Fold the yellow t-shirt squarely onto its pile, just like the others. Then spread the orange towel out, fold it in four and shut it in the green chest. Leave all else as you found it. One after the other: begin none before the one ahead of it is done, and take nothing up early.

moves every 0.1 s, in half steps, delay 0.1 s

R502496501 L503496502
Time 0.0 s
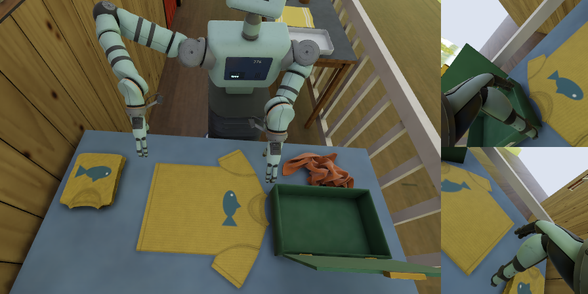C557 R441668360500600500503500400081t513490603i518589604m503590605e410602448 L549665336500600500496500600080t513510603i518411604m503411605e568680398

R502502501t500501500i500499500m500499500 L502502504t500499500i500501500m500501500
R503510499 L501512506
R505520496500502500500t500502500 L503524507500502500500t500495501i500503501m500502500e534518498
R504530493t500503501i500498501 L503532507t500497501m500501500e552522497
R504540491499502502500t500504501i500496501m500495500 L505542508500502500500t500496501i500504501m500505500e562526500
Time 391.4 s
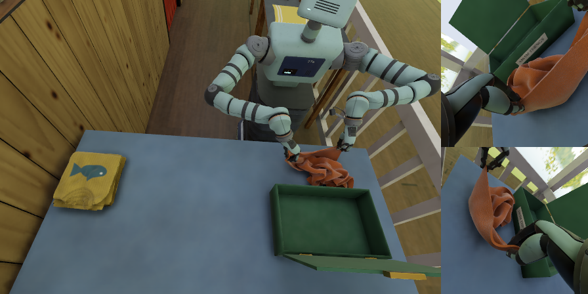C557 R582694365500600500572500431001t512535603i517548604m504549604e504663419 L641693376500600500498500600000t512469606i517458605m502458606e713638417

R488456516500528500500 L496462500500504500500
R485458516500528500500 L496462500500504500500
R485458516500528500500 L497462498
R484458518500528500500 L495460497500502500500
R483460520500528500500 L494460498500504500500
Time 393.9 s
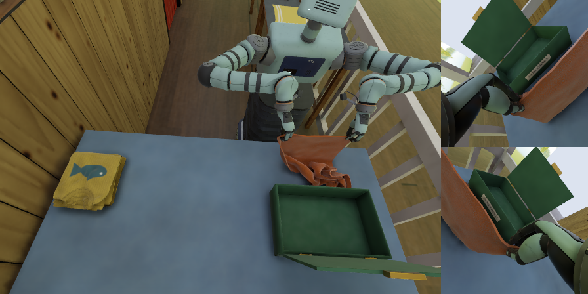C557 R572672375500600500521500402000t512535603i519547604m504548605e497639423 L638671374500600500505500600000t512469606i517458605m502458606e711627418

hold
hold
hold
hold
R498486503497500501500 L501488503496502500500
R500476504494502501500 L501476503493502500500
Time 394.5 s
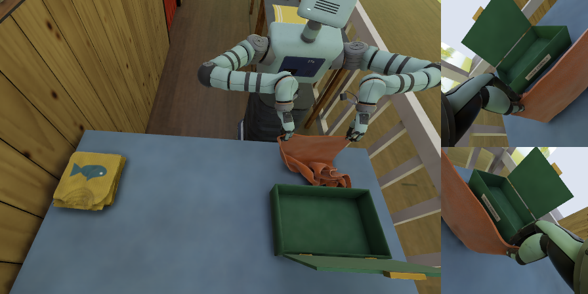C557 R572672375500600500521500402000t512535603i519547604m504548605e497639423 L638671374500600500505500600000t512469606i517458605m502458606e711627418

R498464506493504500500 L500464504493500500500
R497454508490504501500 L500456504490500501500
R497444508486504500500 L498446506487500501500
R496438509484506499500 L498438506486500500500
R496434509483506501500 L498434506483500501500
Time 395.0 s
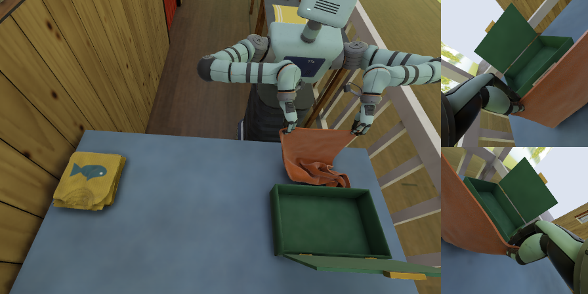C557 R571660375499599490517490402000t512535602i519547604m504548605e497634424 L638660374499600490506510599000t512469606i517458605m502458606e712623421

R496434509483506501500m500494497 L500434507483500501500
R497434512483506501500 L500436507483500501500
R497434512483506501500 L497436508481500500500
R497434512484504499500 L497434508481500500500
R496434514484504499500 L499434509483500501500
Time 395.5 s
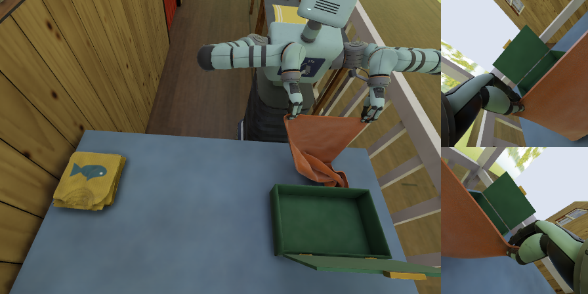C557 R570642377498597474512474404000t512536602i519547604m504548605e497624428 L637642375499596473506527596000t512469606i517459605m502458606e712616424

R494434513481504500500 L499436509483500501500
R497434512479504499500 L499436509480500501500
R496434514481504500500e500484507 L498436511480500501500
R496434514482504498500e503484507 L499436513481500500500
R496436514481504497500e502484508 L499436513481500500500
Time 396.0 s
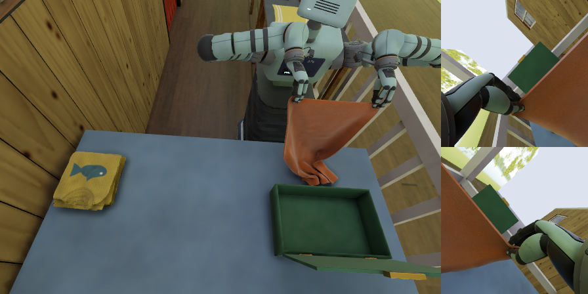C557 R569625380498591458508458410000t512536602i519547604m504548605e497617431 L637625376498590457505543590000t512469606i517459605m502458606e712611427

R496436517479504499500 L497436515480500501500
R495436518478504500500 L498436518480500501500
R495436518479504499500 L500436519480500501500
R495436518479504499500 L499436521478500500500
R495438516481504500500 L497436519478500500500
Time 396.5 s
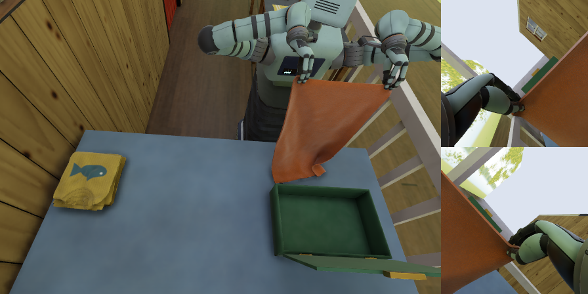C557 R568607383498581441504441419000t512536602i519548604m504548605e498611434 L636607380497581441505559581000t513469606i517459605m502458605e711606430

R495444516483502501500 L498444518482500503500
R496454514483502501500 L500454514484500502500
R498464511487502499500 L500464512488500500500
R499474509491502499500 L499474509491500499500
R498486506 L501486506
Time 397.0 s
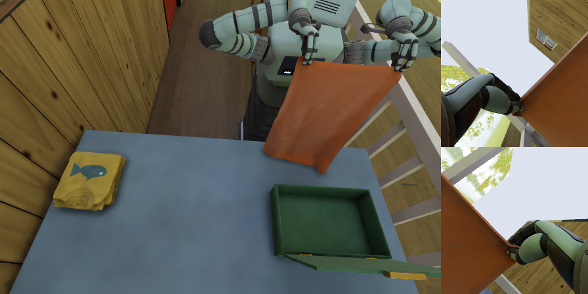C557 R567595386497572430502430428000t512536602i520548605m504548605e499608436 L635595383496572430504570571000t513469606i517459605m502459605e709603432

hold
hold
hold
L501498503
B499496500
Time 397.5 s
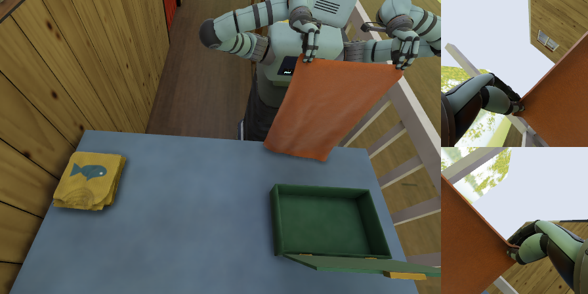C557 R567594386497571429502429429000t512536602i520548605m504548605e499607437 L635594383496571429504571570000t513469606i517459605m502459605e709602432

B497489500
B495480500
B493471500
B491463499
B490457499
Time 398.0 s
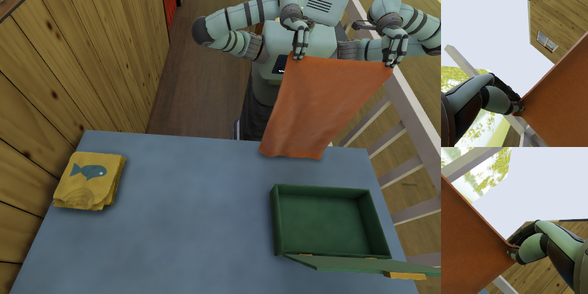C557 R558594389496571429502429429000t512536602i520548605m504548605e491607439 L626594386496571429504571570000t513469606i517459605m502459605e701602435

B488450499
B487445500
B486441500
B485437499
B484434499
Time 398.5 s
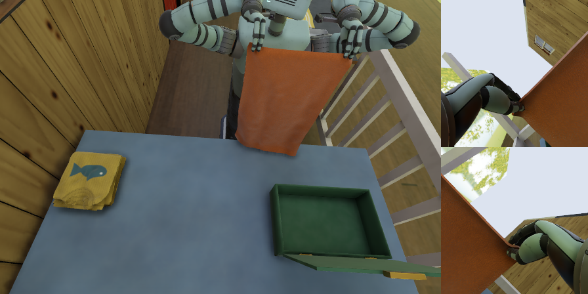C557 R528594398496571429502429429000t512536602i520548605m504548605e463607447 L596594395496571429504571570000t513469606i517459605m502459605e673602442

B483434499
B483434499
B484435499
B485437499
B486441499
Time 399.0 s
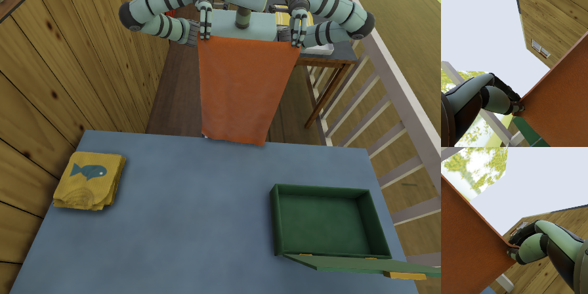C557 R491593409496571429501429429000t512536602i520548605m504548605e427607459 L559593406496570429505571570000t513469606i517459605m502459605e637602453

B487445499
B488451499
B490458500
B492465500
B493473500
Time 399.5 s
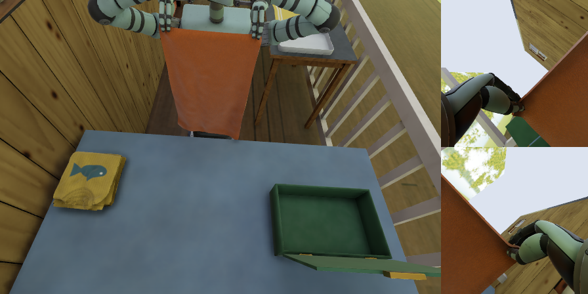C557 R463594417496571429501429429000t512536602i520548605m504548605e398607467 L531593414496570429505571570000t513469606i517459605m502459605e608602461

B495481500
B497489500
hold
hold
hold
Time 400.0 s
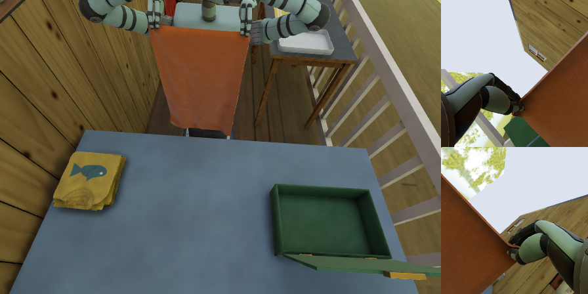C557 R456594419496571429501429429000t512536602i520548605m504548605e389607470 L524593416496570429505571570000t513469606i517459605m502459605e599603464

hold
hold
hold
hold
hold
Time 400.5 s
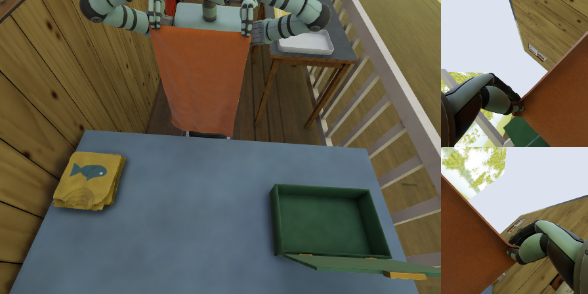C557 R457594419496571429501429429000t512536602i520548605m504548605e389607470 L525594416495571429505571570000t513469606i517459605m502459605e599602464

hold
R501498503 L501498503
hold
hold
hold
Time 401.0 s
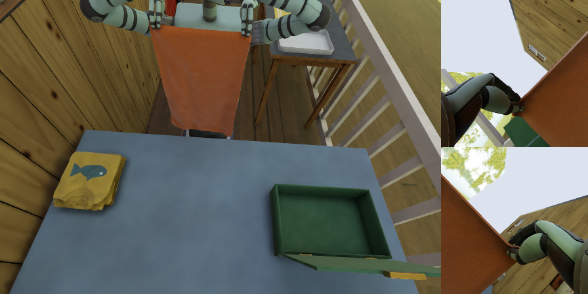C557 R457593419496571429501429429000t512536602i520548605m504548605e389607470 L525594416495571429505571570000t513469606i517459605m502459605e599602464

hold
hold
hold
hold
hold
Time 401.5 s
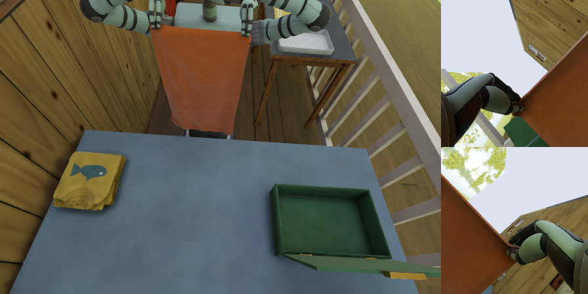C557 R457593419496571429501429429000t512536602i520548605m504548605e389607470 L525594416495571429505571570000t513469606i517459605m502459605e599602464

hold
hold
hold
hold
hold
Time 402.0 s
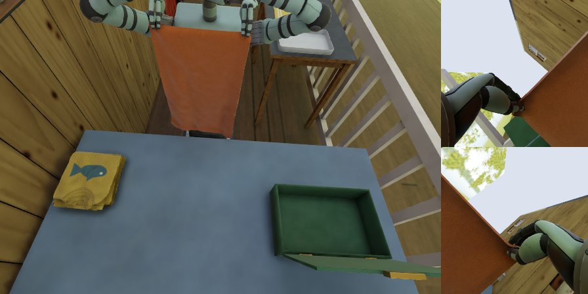C557 R457593419496571429501429429000t512536602i520548605m504548605e389607470 L525594416495571429505571570000t513469606i517459605m502459605e599602464

hold
hold
hold
hold
hold
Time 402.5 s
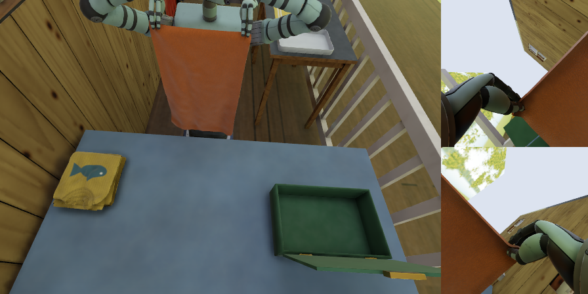C557 R457593419496571429501429429000t512536602i520548605m504548605e389607470 L525594416495571429505571570000t513469606i517459605m502459605e599602464

hold
hold
hold
hold
R499508502 L502508501502500501500
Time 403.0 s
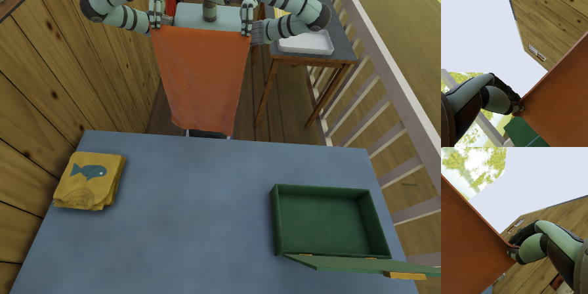C557 R457593419496571429501429429000t512536602i520548605m504548605e389607470 L525594416495571429505571570000t513469606i517459605m502459605e599602464

R499520502503500499500 L502518501504500500500
R500532500507500500500 L502530501506500499500
R500542500510500499500 L502542501508498498500
R500552500510500499500 L502554501510498499500
R498560499513500499500 L501560498513498499500
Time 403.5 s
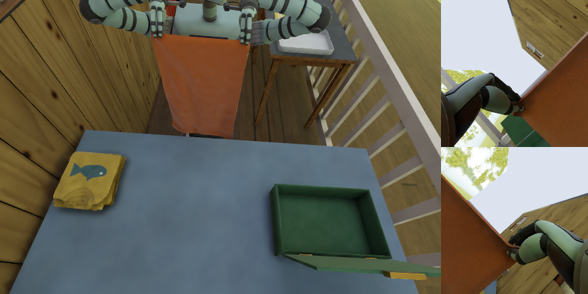C557 R457602419496574433501433426000t512536602i520548605m504548605e388609470 L525602416496574433505567574000t513469606i517459605m502459605e600604464

R498564499513500499500 L501564498514500500500
R498564499513502499500 L501566498514500500500
R499564497513502499500 L501564498513498499500
R499564494513500499500 L502564497513498499500
R498564492513500499500 L502564494513500499500
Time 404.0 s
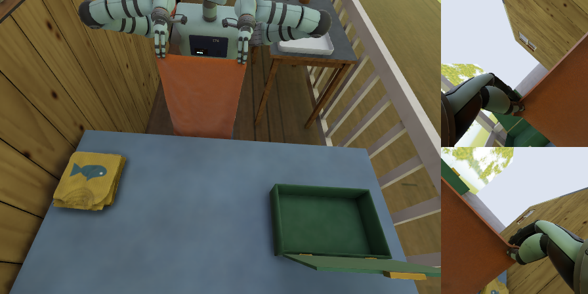C557 R457619418497581441499441419000t512536602i519548604m504548605e386613470 L525620415497581442504559581000t513469606i517459605m502459605e601607462

R498564489513502499500 L500562488512500500500
R499564483512502500500 L501562484512500500500
R498562477512502500500 L501562477513500499500
R497560475511502498500 L500560474511500498500
R497558472511502498500 L500558471510500499500
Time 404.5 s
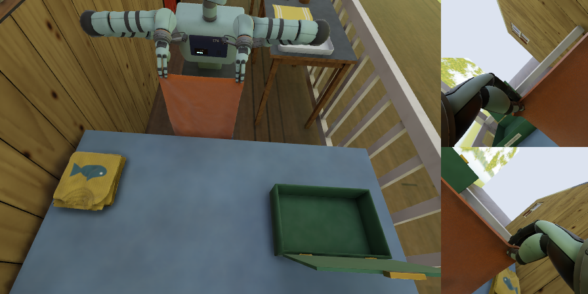C557 R456637413497587450497450413000t512536602i519547604m504548605e385620466 L525637410497587451504549587000t513468606i517459605m502459605e602613457

R496556469510502499500 L499556468510500499500
R497556467510500499500 L500556467510500499500
R498554466510500499500 L499554464509500501500
R498552463508502498500 L500552462507500500500
R497552460508502498500 L500552462508500498500
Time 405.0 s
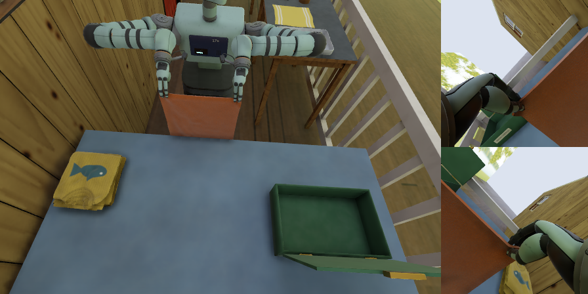C557 R456652404498591458496458409000t512536602i519547604m504548605e385629461 L524652400498591458504542591000t513468606i517459605m502459605e601622452

R497552460507500500500 L500550460508500498500
R495550459507500500500 L498550458507502500500
R497548457507500500500 L499548457507500500500
R498546456507500500500 L500546455507500500500
R497544453507500500500 L500544452507500500500
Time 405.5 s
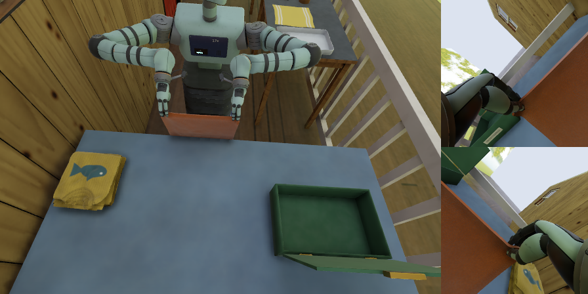C557 R455666392498594465495465407000t512536602i519547604m504548605e387638457 L523666388498594465505535594000t513468606i517459605m502459605e598631446

R495544452507500500500t503516493 L498542451506500502500
R495540449 L499540450504500500500
R496538447504500500500 L499540450506500499500e480526483
R496536447504500500500 L500536448e476520482
R496534447504498500500 L500534445504500500500
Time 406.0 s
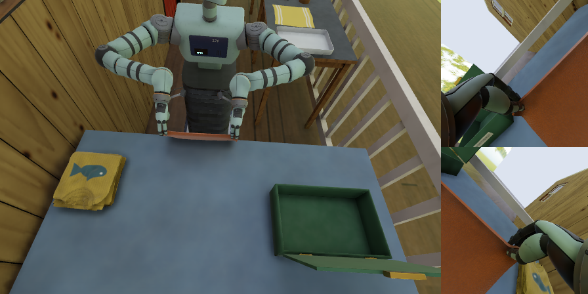C557 R455677377498596471495471405000t512536603i519547604m504548605e392646452 L523677374499596471505529595000t513468606i517459605m502459605e593638442

R496532447503498499500 L499532447504500500500
R495528452503500499500 L500528452503500499500
R497522460 L500522460
R498516470 L501516469500500500500
R497510479500500500500 L501510479
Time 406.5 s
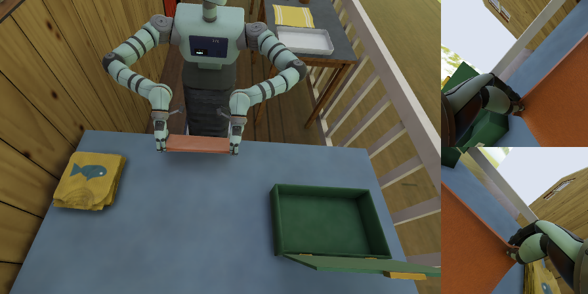C557 R454684365498596474495474404000t512536603i519547604m504548605e398651448 L522685362499596474505527596000t513468606i517459605m502459605e587643437

R498506492 L501504491
R498502499
L503500502
hold
hold
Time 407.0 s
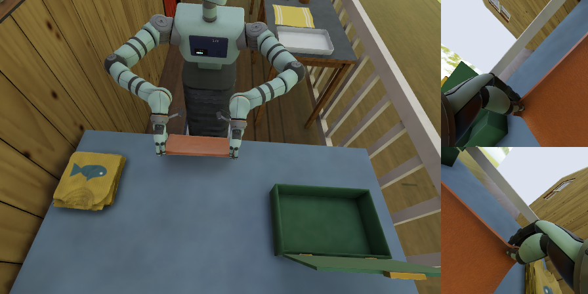C557 R454686362499596473495473404000t512536603i519547604m504548605e400652447 L522686359498596473505527596000t513468606i517459605m502459605e585645436

B504500500
B513500500
L501502498503500499500 B523500500
L502506494 B533500500
B541500501
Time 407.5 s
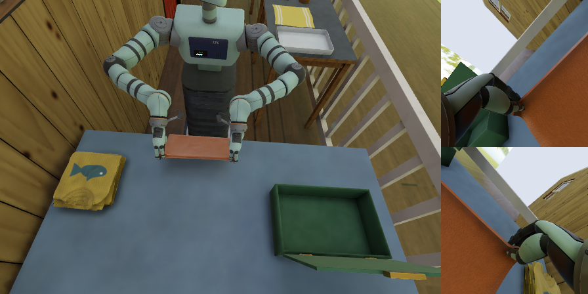C557 R453685355499596473495473404000t512536603i519547604m504548605e400652441 L521685352499596474505526596000t513468606i517459605m502459605e584645431

B547500501
B552500500
B555500500
B555500501
B554500501
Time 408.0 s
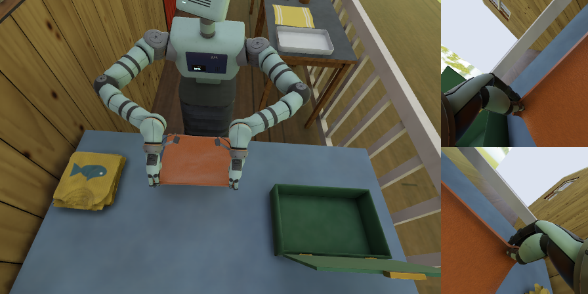C557 R452686327499596473495473404000t512536603i519547604m504548605e398652415 L520686324499597474504526597000t513468606i517459605m502459605e583644405

B550500500
B544500500
R499496509 B537500501
B529500501
B519500500
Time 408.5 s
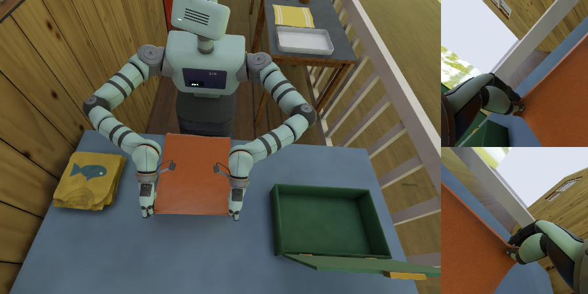C557 R451686302499596474496474404000t512536603i519547604m504548605e397652389 L519686299499597474504526597000t513468606i517459605m502459605e582644379

B509500500
hold
hold
hold
hold
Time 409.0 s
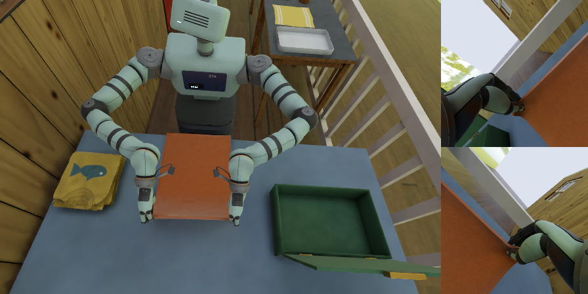C557 R451685299499596473496473404000t512536603i519547604m504548605e396652384 L519685296499597474504526596000t513468606i517459605m502459605e582644374

hold
hold
hold
hold
R501496503 L501496503
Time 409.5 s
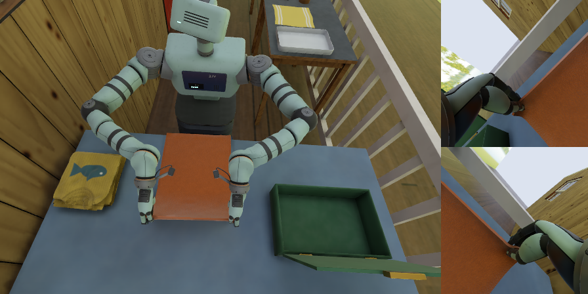C557 R451686299499596473496473404000t512536603i519547604m504548605e397652383 L519686296499597474504526597000t513468606i517459605m502459605e582644374

hold
hold
hold
hold
R499502502 L500502500
R498506496 L500506493
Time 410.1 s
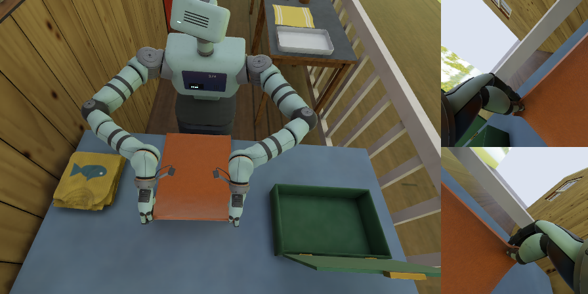C557 R451686299499596474496473404000t512536603i519547604m504548605e397652383 L519686296499597474504526597000t513468606i517459605m502459605e582644374

R498512489 L499512487
R496516483502500501500 L499516483502500501500
R497520479503500499500 L498520477503502499500
R495524478503500499500 L497522475
R495526478503500499500 L498526473503500499500
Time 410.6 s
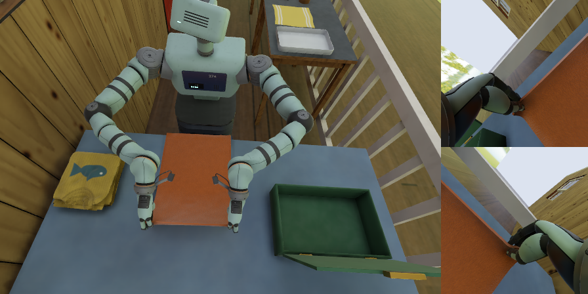C557 R451690294499597475495475403000t512536603i519547604m504548605e399654382 L518690291499597476505524597000t513468606i517459605m502459605e578647372

R496526476504500500500 L498528473
R498528477 L497528475503500499500
R497528479503500499500 L499528476503500499500
R496528481503500499500 L500530478503500499500
R497530482504500500500 L500530478503500499500
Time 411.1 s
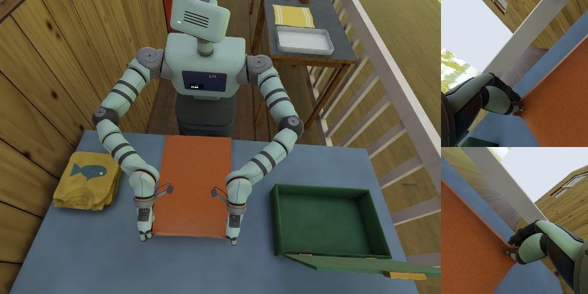C557 R450698288499598479495479402000t512536603i519547604m504548605e405658380 L518698283499598479505521598000t513468606i517459605m502459605e571652370

R497530482 L499530480504500500500
R497530482503502499500 L500532481504500500500
R499532483504502500500 L500534481503500499500
R498532484504500500500 L499532483503500499500
R499528487504500500500 L500528488504500500500
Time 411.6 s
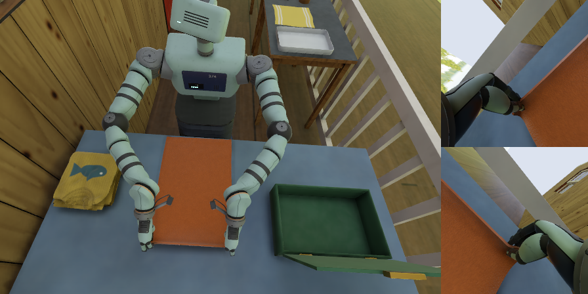C557 R449707282499599483495483402000t512536603i519547604m504548605e414661377 L517707277499598483505517598000t513468605i517459605m502459605e561657369

R498524492503500499500 L501524491503500499500
R499516494 L502518494503500499500
R498510499502500501500 L501510498
R499504502 L501502503
hold
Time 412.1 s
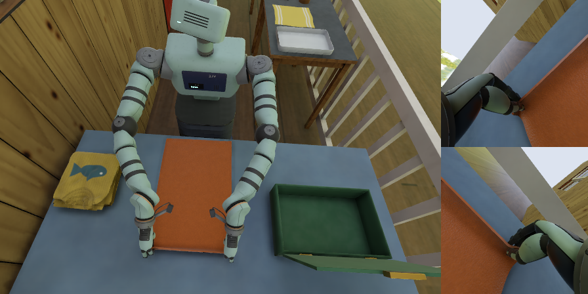C557 R449714278499599486495486401000t512536603i519547604m504548605e421664376 L517714273499599486505514599000t513468605i517458605m502459605e552661368

hold
Ri497488495
Rt502510496i498492497m500496498 Lt502481492i499510495m501503497
Rt502499500i499499500m499501500 Lt500495497i501497500m501495499
Rt502492502i500504501m499504501 Lt500505499i501489501m501490500
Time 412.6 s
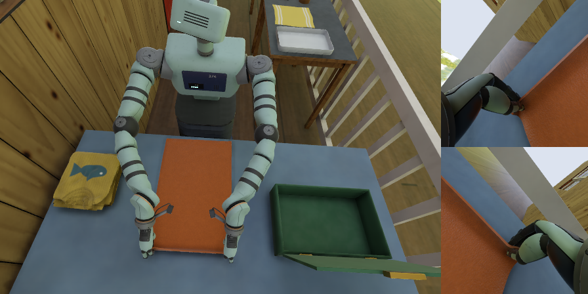C557 R449715278499599486495486401000t511535603i518547605m504548605e422664376 L517714273499599486505514599000t513468605i516457605m502458605e552661368

Rt502491502i499505501m499504500 Lt500506499i502491499m501490500
Rt501491502i499505501m500503500 Lt500507500i501492499m501492501
Rt500496501 Lt500504500i500497499m500497500
Ri500501500 Lt500501500i500499500
Rt500499500i500501500m500501500 Lt500503500i500498500m500497500
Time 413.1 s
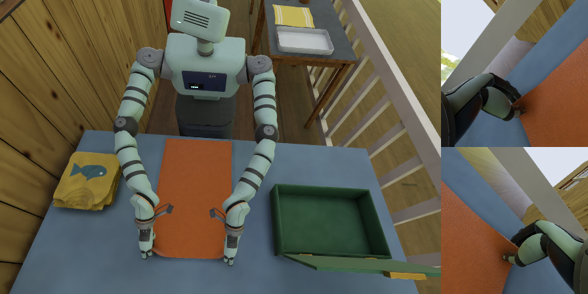C557 R449715278499599486495486401014t513526605i517553606m503552605e421664376 L517714273499599486505514599014t513474604i518447605m504447605e552661368

Rt500494499i500506499m500506500 Lt500506500i500494500m500494500
Ri500506500
Rm500505500
hold
hold
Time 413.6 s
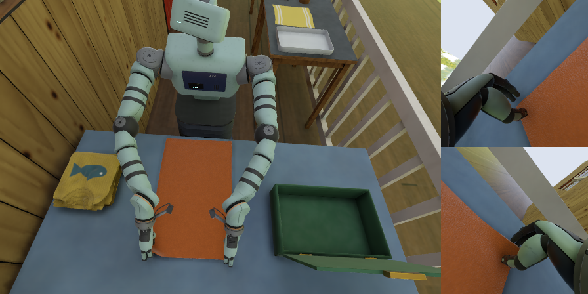C557 R449715278499599486495486401026t513520604i517559606m503558605e421664376 L517714273499599486505514599025t513480604i518441605m503442605e552661368

Rt500498500i500502500m500502500 Lt500503500i500498500m500497500
Rt500493501i500507500m500507500 Lt500507500i500494500m500493500
hold
Rt500495500
hold
hold
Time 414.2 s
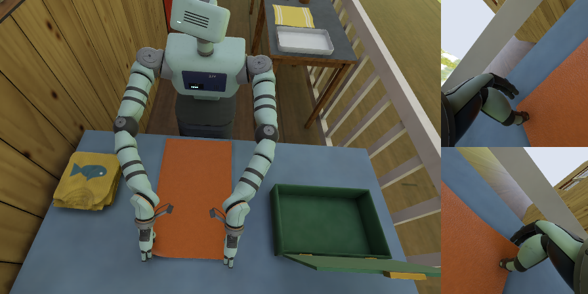C557 R449715278499599486495486401039t513514605i517565606m503565605e421664376 L517714273499599486505514599038t512486604i518435605m503435605e552661368

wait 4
L502496508
R500494507
hold
R501496506 L500494507
hold
